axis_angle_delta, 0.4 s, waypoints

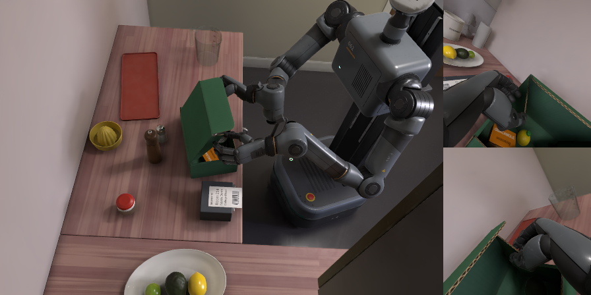R 650 -72 162, 95 3 -31, 3 -100 0, 0, tips 18 38 123, 24 55 124, 6 53 125, -13 54 121. L 662 122 166, 54 -79 -30, -83 -56 0, 33, tips 17 -24 123, 26 -74 124, 6 -72 124, -15 -73 121. Base. Camera 923 727 1135, -22 -50 -84, -95 32 5

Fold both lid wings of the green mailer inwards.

right position: -1.5 -0.1 -2.7; rotation: -0.07 -0.99 0.15 4.4; thumb: 0.1 0.8 -0.3; index: -0.1 -1.0 -0.4; middle: 0.0 -0.3 -0.1; ring: 0.0 0.0 0.0
left position: -1.2 1.0 -2.4; rotation: -0.82 -0.55 -0.15 4.9; gripper: 2.8; thumb: 0.0 0.0 0.0; index: 0.0 0.2 0.0; middle: 0.0 0.1 0.0; ring: 0.0 0.2 0.0
base: 0.0 0.0 0.0
